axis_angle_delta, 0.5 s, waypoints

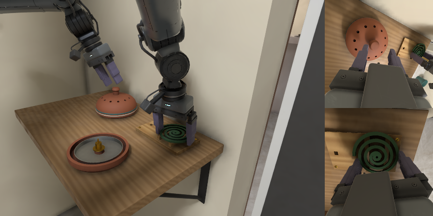R 637 -52 32, 17 4 -99, 22 -97 0, 91. L 621 243 122, 34 -28 -90, 14 -93 34, 52. Base. Camera 243 -406 335, 64 66 -39, 73 -68 3

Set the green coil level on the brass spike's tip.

right position: -4.1 1.7 2.5; rotation: 0.02 -0.01 1.00 2.5; gripper: 8.8
left position: 0.0 0.3 -0.3; rotation: 0.93 -0.03 -0.36 14.5
base: 0.0 0.0 0.0
